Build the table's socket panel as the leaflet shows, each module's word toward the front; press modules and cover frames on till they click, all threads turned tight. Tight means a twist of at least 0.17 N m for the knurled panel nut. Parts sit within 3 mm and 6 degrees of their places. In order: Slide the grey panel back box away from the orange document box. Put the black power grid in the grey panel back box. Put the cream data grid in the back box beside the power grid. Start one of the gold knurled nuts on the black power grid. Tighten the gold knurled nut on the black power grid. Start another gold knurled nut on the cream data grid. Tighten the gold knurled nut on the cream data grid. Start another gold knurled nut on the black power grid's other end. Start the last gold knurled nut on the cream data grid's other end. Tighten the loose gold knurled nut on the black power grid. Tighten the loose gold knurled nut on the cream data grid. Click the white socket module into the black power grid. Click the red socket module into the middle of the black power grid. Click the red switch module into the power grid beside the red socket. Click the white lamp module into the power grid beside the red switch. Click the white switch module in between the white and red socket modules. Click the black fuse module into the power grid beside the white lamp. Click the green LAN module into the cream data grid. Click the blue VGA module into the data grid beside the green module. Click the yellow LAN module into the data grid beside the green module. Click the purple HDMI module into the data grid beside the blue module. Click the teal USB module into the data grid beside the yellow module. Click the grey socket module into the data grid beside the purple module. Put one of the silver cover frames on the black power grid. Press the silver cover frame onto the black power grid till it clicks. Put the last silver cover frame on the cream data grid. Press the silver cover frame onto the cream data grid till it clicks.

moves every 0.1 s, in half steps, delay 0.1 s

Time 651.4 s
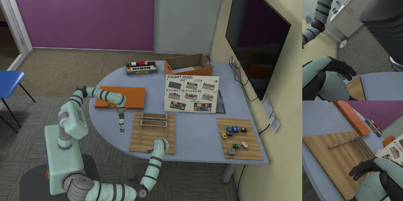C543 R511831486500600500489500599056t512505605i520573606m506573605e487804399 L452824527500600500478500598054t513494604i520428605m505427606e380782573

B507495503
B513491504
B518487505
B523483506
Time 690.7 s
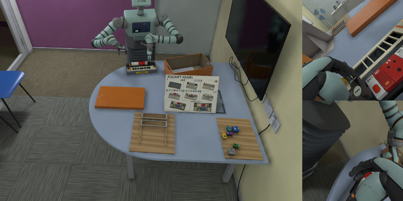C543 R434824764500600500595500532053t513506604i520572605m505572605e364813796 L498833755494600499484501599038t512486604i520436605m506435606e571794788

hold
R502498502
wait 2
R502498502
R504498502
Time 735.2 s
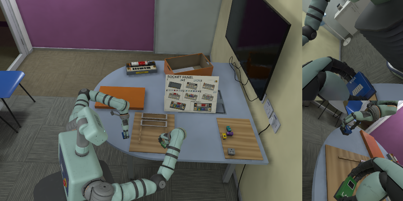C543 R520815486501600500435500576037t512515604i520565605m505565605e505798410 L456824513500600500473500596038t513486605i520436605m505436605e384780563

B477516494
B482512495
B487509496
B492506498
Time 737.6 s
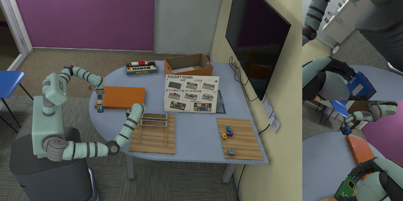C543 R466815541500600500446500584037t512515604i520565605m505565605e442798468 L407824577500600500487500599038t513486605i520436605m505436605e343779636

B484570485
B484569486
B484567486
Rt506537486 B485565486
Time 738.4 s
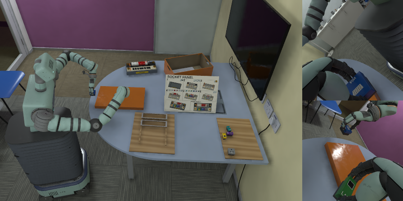C543 R439815585500600500454500589037t514515604i520565605m505564605e408798516 L383824626500600499496501600038t513486605i520436605m505436605e325780693

B489548490
B489543491
B491538492
Rt502537485 B492533493
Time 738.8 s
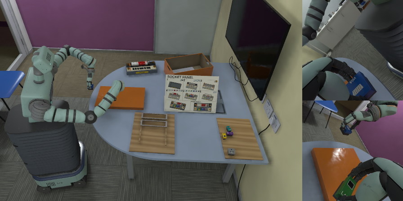C543 R432815599500600500456500590037t515515604i520565605m505564605e400798528 L377824641500600499499501600038t513486605i520436605m505436605e321780707

B493528494
B495522496
B496516497
B498510498
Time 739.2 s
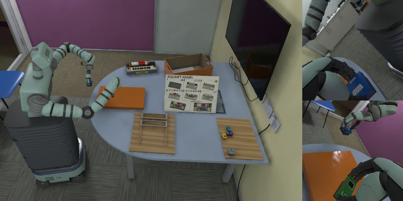C543 R427815608501600500458500591037t514515604i520565605m505565605e394798538 L373824652500600499501501600038t513486605i520436605m505436605e319780718

B499505499
B501504499
B502508498
B504514496
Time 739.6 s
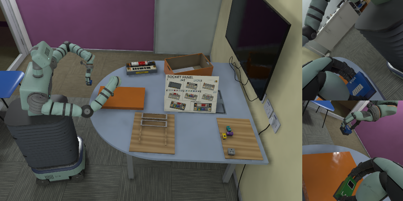C543 R426815610500600500458500591037t514515604i520565605m505565605e393798541 L373823654500600500501500600038t513486605i520436605m505436605e318780721

Lt503463485i499520495m499519494 B506521495
Rt502537486 B509527494
B510533492
B512539491
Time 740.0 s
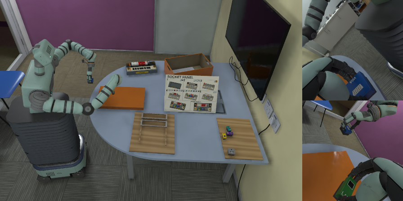C543 R428815617501600500460500592037t514515604i520565605m505565605e393798548 L375823661500600500503500600038t513486604i521436605m505435605e321780730

B513544490
B515548489
B516553488
B517557487
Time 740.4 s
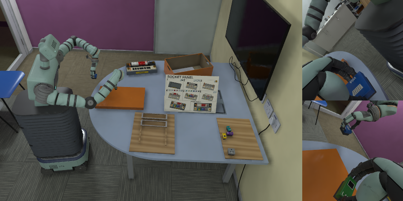C543 R431815632500600500463500593037t513515604i520565605m505565605e395798565 L380823678500600500506500600038t512486604i521436605m505435606e329780749

B519560486
B520563485
B520565485
B521567485
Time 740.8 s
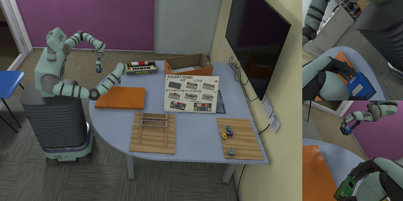C543 R437815654500600500467500594037t513515604i520565605m505565605e398798587 L388824702500600500510500599038t512486604i521436605m505435606e340780774

B521568484
B521569484
B521569484
B521568484
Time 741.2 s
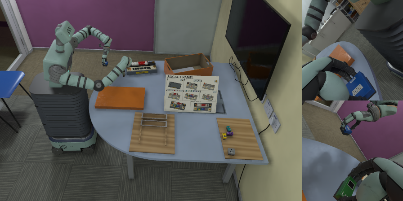C543 R445815677500600500471500596037t513515604i520565605m505565605e403798613 L398824728500600500515500599038t512486604i521436605m505435606e353780802

B521566485
B520564485
B519562485
B518559486
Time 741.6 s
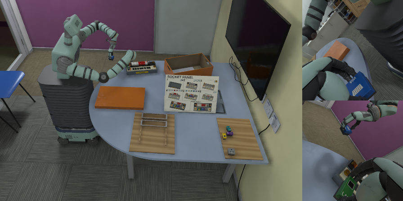C543 R454815700500600500476500597037t513515604i520565605m505565605e408798638 L410824753500600499520501598038t512486604i521436605m505435606e368780829

B517555487
B516551488
B514547489
B512542491
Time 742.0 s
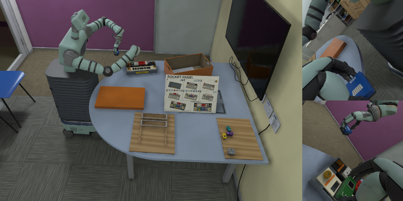C543 R462815719500600500480500598037t513515604i520565605m505565605e414798658 L420824773500600499524501597038t512486604i521436605m505435606e382779851

B511537492
B510531493
B508524494
B505518495
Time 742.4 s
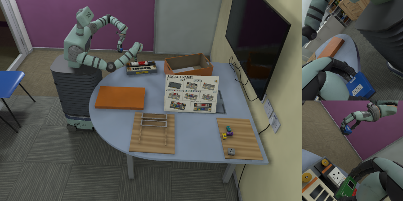C543 R469815733500600500482500598037t513515604i520565605m505565605e419798674 L428824788500600499526501596038t512486604i521436605m505435606e393780868

B503512497
Lt505463486 B502506499
Rt502537486
hold
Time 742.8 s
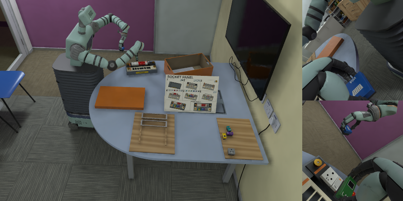C543 R470815736500600500483500599037t513515604i520565605m505565605e420798677 L430824792500600499527501596038t513486604i521436605m505435606e395779871

hold
hold
R500512500
R502530496
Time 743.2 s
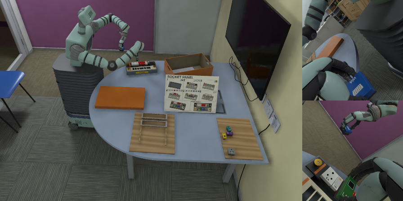C543 R470815735500600500483500599037t511515604i520565605m505565605e420798677 L430824791500600500527500596038t513486604i521436605m505436606e395779871

R503538494
R503542492
R503540492
R503540494
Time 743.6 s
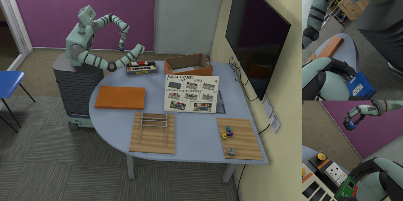C543 R472823735500600500483500599037t511515604i520565605m505565606e419802678 L430824791500600500527500596038t513486604i521436605m505436606e395779871

R502536496
R500532496500502500500
R500516496
R498502498
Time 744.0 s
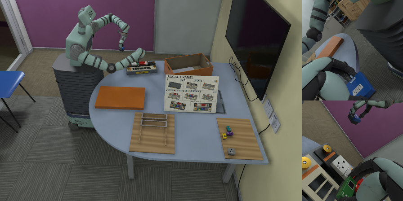C543 R473832734500600500484500599037t511515604i520565605m505565606e417806678 L430824791500600500527500596038t513486604i521436605m505436606e395779871

hold
hold
R496510496502502498500
R497522494504502496500
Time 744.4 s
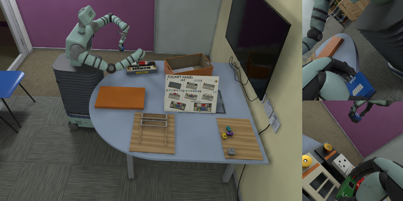C543 R473833734500600500484500599037t511515604i520565605m505565606e417806678 L430824791500600500527500596038t513486604i521436605m505436606e395779871

R497526494
R496524496500500498500
R496514500t505537486
R496502500
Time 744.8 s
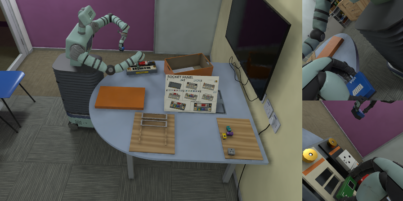C543 R473839733502600502485499599037t511515604i520565605m505565605e415810678 L430824791500600500527500596038t513486604i521436605m505436606e395779871

hold
hold
R498508500t506542481i498477494m499478492
R498518500t506543480i498476494m499477492
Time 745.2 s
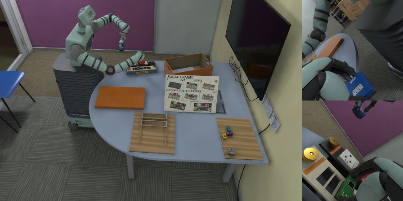C543 R473839733502600501485499599037t512515604i520565605m505565605e415811678 L430824791500600500527500596038t513486604i521436605m505436606e395780871

R496524498t506544479m499477491
R496526498
R498524498i498476493
R498516498t506544480
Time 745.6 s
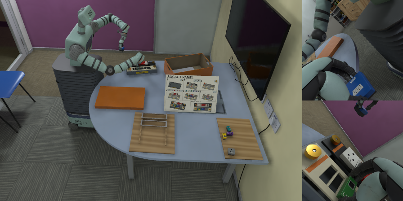C543 R473842733503600502485499599037t512515604i519564605m504564605e414812678 L430823791500600500527500596038t513486604i521436605m505436606e395780871

R498504498
R498492498
R498490498
hold
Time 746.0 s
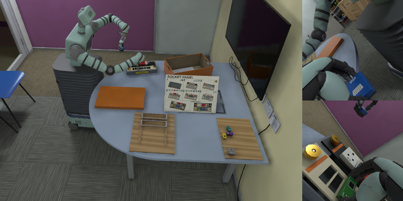C543 R473842733502600501485499599037t512514604i519564605m504564605e414811678 L430824791500600500527501596038t513486604i521436605m505436606e395780871

hold
hold
R496496498t504535488i499482496m500483494
Rt501513498i500494499m500494499
R498496498t500499500i500501500m500501500
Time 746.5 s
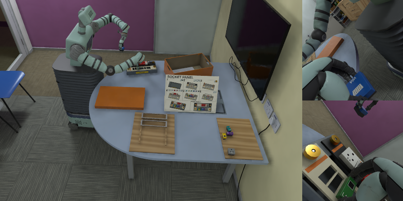C543 R473842733502600501485499599038t512514604i519564605m504564605e414812678 L430824791500600500527500596038t513486604i521436605m505436606e395779871

R498494498t500499500i500501500m500501500 L500498496
R496476498t500499500i500501500m500501500 L512498483500496500500
R496456498t500498500i500502500m500502500 L528500467500492500500
R489444489t500495500i500505500m500505500 L544502446500490502500
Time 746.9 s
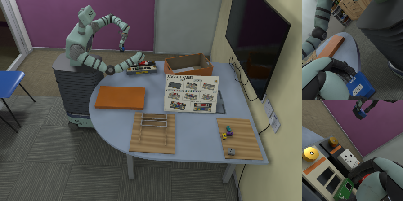C543 R472837733502600501485499599042t512512604i520567605m504567606e415810677 L433824788500600500524501597038t513486604i521436605m505436606e399782868

R476440477500502500500t500492500i500508500m500508500 L557504432500486502500
R458456459t501495500i500505500m501505500 L566504422500484500500
R440474443500502502500t501498500i500501500m501501500e472522437 L569504421500482500500
R426486434 L569504419500482500500
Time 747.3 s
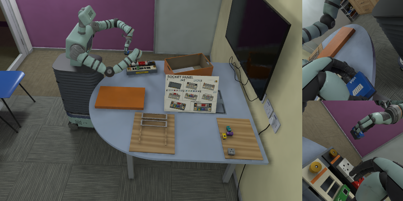C543 R466828727503600501486499599055t512505604i520573605m505573606e414809670 L446826774497600500515501599038t513486604i521436605m505436606e410788859

R423490430500502502500t500501500 L569504419500482500500
R423492428500502504500 L569504421500482500500
R423492428500502504500 L571504421500482500500
R421492427500502504500 L571506421500482500500
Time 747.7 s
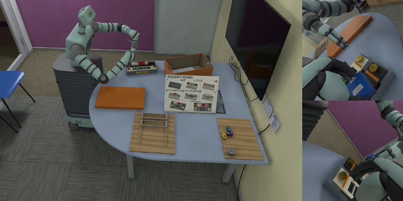C543 R448826710503600501489500599053t513506604i520572605m505572606e401814647 L463828755495600500500500600038t513486604i521436605m505436606e426792837

R421492429500502504500e437504431 L568506423500482500500
R423492430500502504500e432502435 L566506426500482498500
R425492430500502504500e428494436 L559508434500484498500
R425492432500502504500e426488440 L543514452498488498500
